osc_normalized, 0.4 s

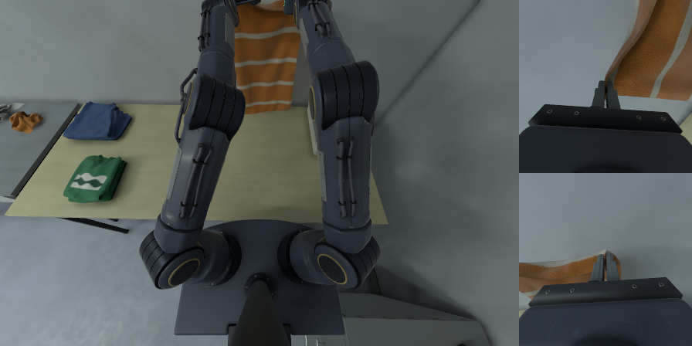R 816 -132 579, 98 -2 -19, -2 -100 0, 4. L 817 90 585, 99 -4 -14, -15 -10 -98, 3. Base. Head 0 62. Camera 39 0 813, 47 0 -88, 0 -100 0

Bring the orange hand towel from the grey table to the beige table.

[0.166, -0.025, -0.125, 0.008, -0.039, -0.010, 1.00, 0.167, -0.020, -0.126, -0.002, -0.022, 0.000, 0.91, 0.000, 0.000, 0.000, 0.000, 0.000]
